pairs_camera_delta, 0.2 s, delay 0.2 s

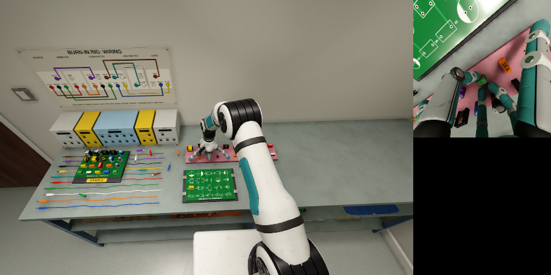R 12 103 1078, 0 66 75, -5 -75 66, 25, tips 0 -21 146, 110 -36 131, 12 17 147, -12 16 147, -113 -37 129. Base. Camera 921, 0 -66 -75

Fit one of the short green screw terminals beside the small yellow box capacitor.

position x=+0 y=+7 z=+8 rotation rx=+0.1 ry=+0.0 rz=+0.0 grip=-10 thumb thumb_x=+0 thumb_y=+5 thumb_z=+0 index index_x=+2 index_y=-1 index_z=-2 middle middle_x=-3 middle_y=-4 middle_z=+0 ring ring_x=+3 ring_y=-4 ring_z=+0 little little_x=+0 little_y=+0 little_z=+0 | base forward=+0 left=+0 turn_left=+0.0
